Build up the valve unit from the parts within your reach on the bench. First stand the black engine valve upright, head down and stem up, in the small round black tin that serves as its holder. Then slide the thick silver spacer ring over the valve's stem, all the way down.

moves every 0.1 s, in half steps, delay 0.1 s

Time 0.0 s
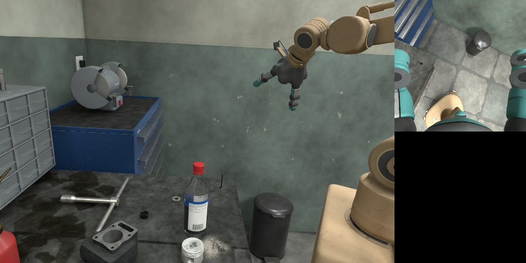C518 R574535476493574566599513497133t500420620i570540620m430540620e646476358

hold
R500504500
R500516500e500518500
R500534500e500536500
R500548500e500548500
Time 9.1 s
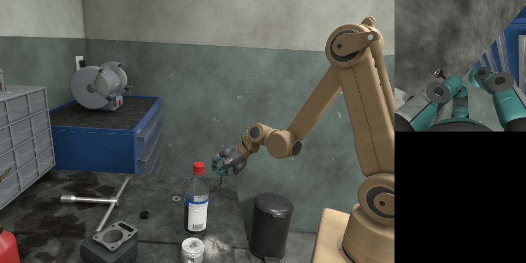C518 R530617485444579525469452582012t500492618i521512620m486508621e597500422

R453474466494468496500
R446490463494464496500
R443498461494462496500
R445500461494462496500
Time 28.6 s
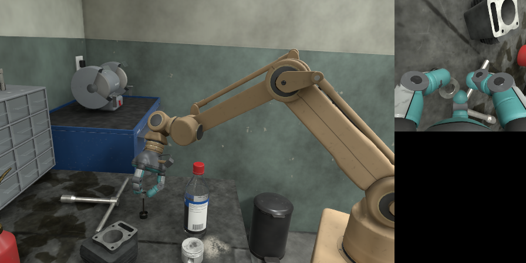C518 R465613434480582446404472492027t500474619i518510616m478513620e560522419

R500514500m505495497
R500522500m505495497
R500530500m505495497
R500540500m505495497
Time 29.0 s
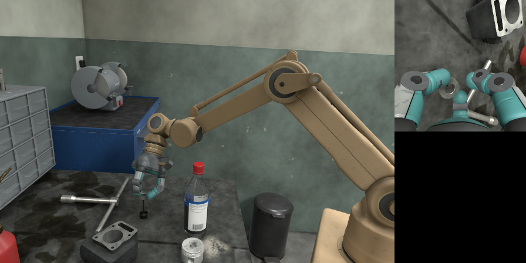C518 R465615434480582446404472492028t500474619i518510616m478513620e559523420

R500546500m505495497
R500548500m505495497
R501542502m505495497
R503530501m505495497
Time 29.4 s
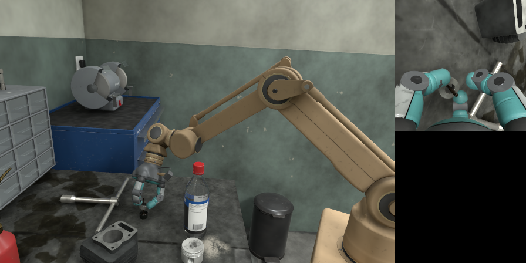C518 R464625434480582446404472492028t500474619i518510616m477513620e556528422

R502516499m505495497
R502506499m505495497
Rm505495497
R500500500m505495497
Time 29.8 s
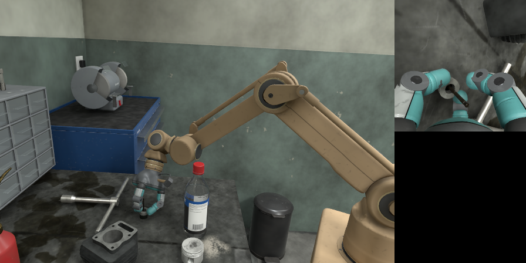C518 R465629434480582446404472492028t500474619i518510616m477513620e554530422

Rm505495497
Rm505495497
Rm505495497
Rm504495497
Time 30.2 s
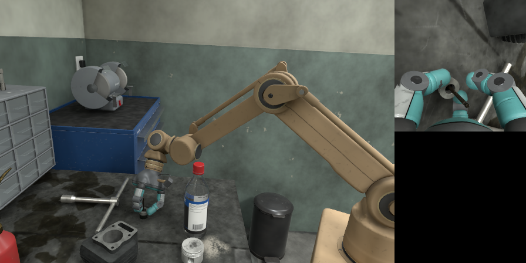C518 R465629434480582447404472492028t500474619i518510616m477513620e554530422

Rt500502499m502498499
Rt500499500m499500500
hold
Rt500499500i501501500
Rt500499500i502501500m499500500
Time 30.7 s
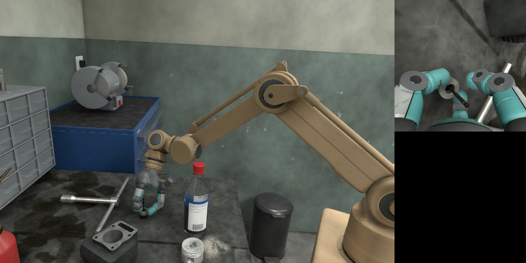C518 R465629434480582447404472492029t500473619i518510616m476514620e554530422

Rt500498500i503502500m498501500
Rt500494500i506503501m494503499
Rt500493500i507504502m494504499
Ri507504503m495503500
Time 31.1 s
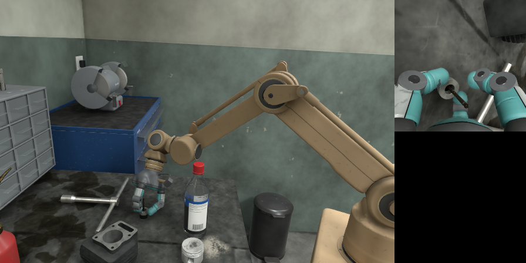C518 R465629434480582447404472492034t500471619i520512616m475515620e554530422

Rt500499500i506503502m498501500
R501492502
R501480504i503502501
R504460505
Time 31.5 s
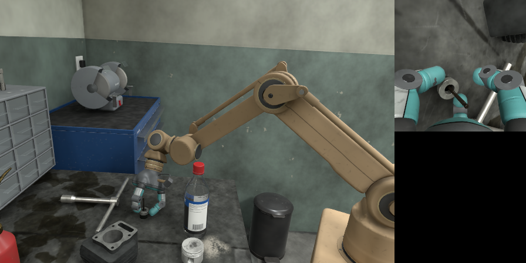C518 R464629434480582446404472492045t500466619i527515619m471517619e555530422

R505440509
R507422519
R510412528
R515416535
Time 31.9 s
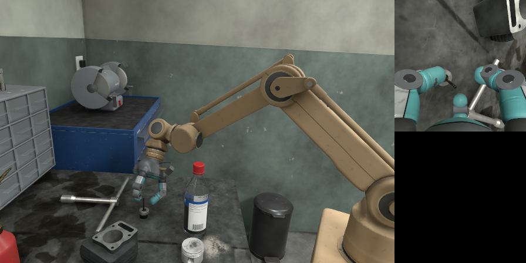C518 R465618437480582447404472492046t500467619i528516619m471517619e559524421

R516426537
R511446530
R508464521
R504482511
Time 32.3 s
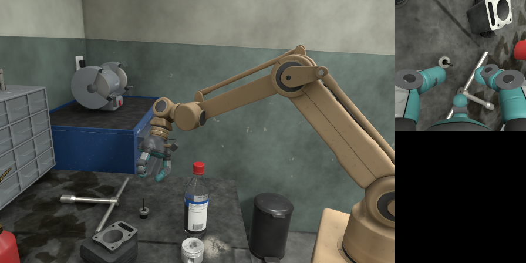C518 R468602444481582447404472492046t500467619i528516619m471517619e565519422

hold
hold
hold
hold
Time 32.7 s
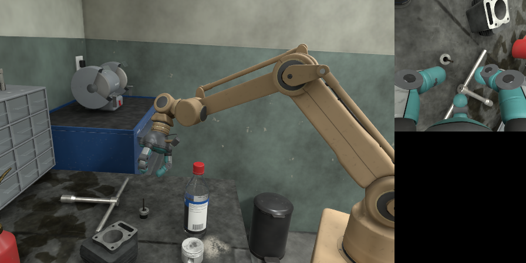C518 R468600445480582447404472492046t500467619i528516619m471517619e565518422

hold
hold
hold
hold
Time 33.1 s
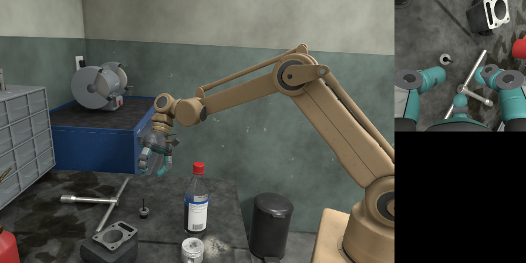C518 R468600445480582446404472492046t500467619i528516619m471517619e565518422

hold
hold
hold
hold
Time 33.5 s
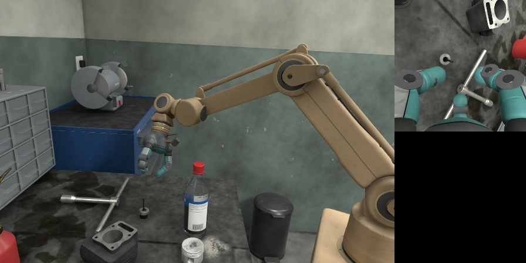C518 R468600445480582446404472492046t500467619i528516619m471517619e565518422

done
